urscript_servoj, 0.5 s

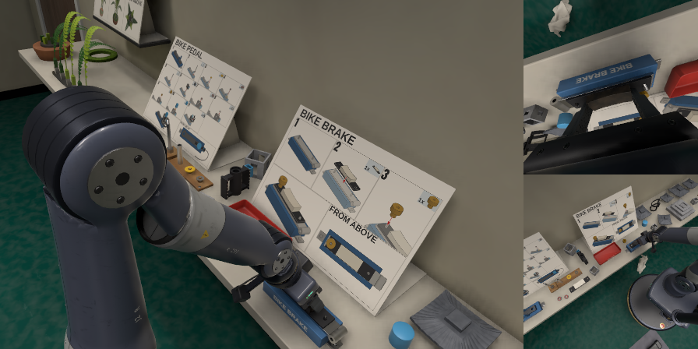R joints 8 12 122 -5 14 6, 438 -60 57, 51 -10 -85, 18 98 0, 72. Torso joints 385. Base. Camera -43 -302 702, 65 50 -57, 64 -77 6
servoj([0.1465, 0.2071, 2.1327, -0.0812, 0.2520, 0.1086])
rq_move(89)
set_torso([0.385])
set_base([0.000, 0.000, 0.0000])

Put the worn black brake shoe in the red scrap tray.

servoj([0.1426, 0.1649, 2.1119, -0.0714, 0.3152, 0.1009])
rq_move(117)
set_base([0.000, 0.000, 0.0003])
